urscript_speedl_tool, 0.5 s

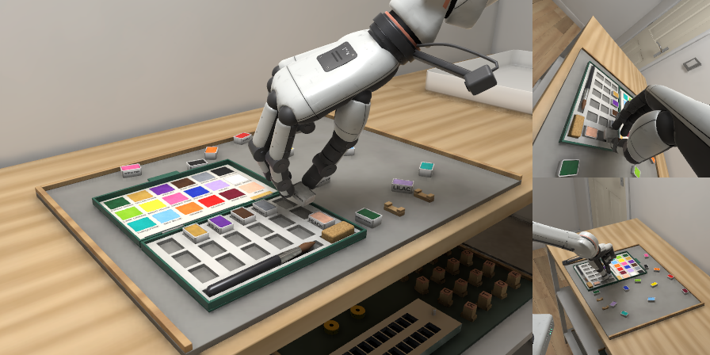R 40 276 618, -18 94 28, -95 -9 -29, 13, tips 21 50 176, 34 85 178, 9 82 177, -14 59 84, -30 58 76. Base. Camera 339, 0 41 91, 100 1 0

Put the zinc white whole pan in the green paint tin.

speedl(in_tool([0.009, -0.002, 0.028, 0.02, 0.09, 0.07]), a=5)
rq_move(255)
set_thumb([0.000, 0.000, 0.000])
set_index([0.000, 0.000, 0.000])
set_middle([0.000, 0.000, 0.000])
set_ring([0.000, 0.000, 0.000])
set_little([0.000, 0.000, 0.000])
set_base([0.000, 0.000, 0.000])
